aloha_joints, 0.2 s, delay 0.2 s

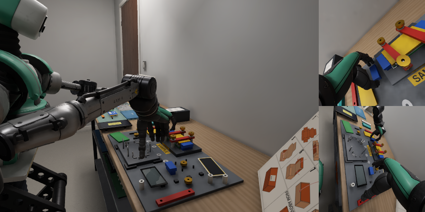R joints 57 85 -46 131 94 -58 -7, 404 -212 150, 1 0 -100, 64 77 1, 96, tips 15 -12 123, 21 106 124, 4 106 125, -13 107 122, -28 104 102. L joints 75 38 -75 85 48 -62 45, 633 141 43, 1 0 -100, -99 11 -1, 57, tips 15 -11 125, 24 -84 126, 6 -82 126, -10 -40 66, -21 -40 59. Torso joints 252. Base. Camera 212 -714 400, 40 89 -23, 91 -41 1
[1.312, 0.665, -1.308, 1.487, 0.833, -1.074, 0.788, 0.60, 0.015, -0.011, 0.125, 0.024, -0.084, 0.126, 0.006, -0.082, 0.126, -0.010, -0.040, 0.066, -0.021, -0.040, 0.059, 0.991, 1.484, -0.811, 2.281, 1.641, -1.005, -0.123, 1.00, 0.015, -0.012, 0.123, 0.021, 0.106, 0.124, 0.004, 0.106, 0.125, -0.013, 0.107, 0.122, -0.028, 0.104, 0.102, 0.252, 0.000, 0.000, 0.000]

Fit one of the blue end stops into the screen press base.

[1.320, 0.666, -1.338, 1.479, 0.833, -1.050, 0.803, 0.44, 0.015, -0.017, 0.125, 0.024, -0.075, 0.126, 0.006, -0.073, 0.126, -0.010, -0.040, 0.066, -0.021, -0.040, 0.059, 0.994, 1.485, -0.808, 2.282, 1.644, -1.007, -0.122, 1.00, 0.015, -0.012, 0.123, 0.021, 0.106, 0.124, 0.004, 0.106, 0.125, -0.013, 0.107, 0.122, -0.028, 0.104, 0.102, 0.250, 0.000, 0.000, 0.000]
